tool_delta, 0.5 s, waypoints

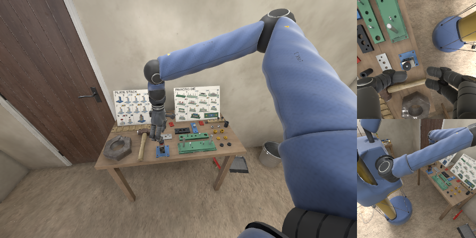R -103 497 480, -2 100 -4, -23 -5 -97, 40, tips 0 -32 158, 15 31 160, -15 31 160. Base. Head -14 38. Camera 1500, 0 62 78, 100 0 0

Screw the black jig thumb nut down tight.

done
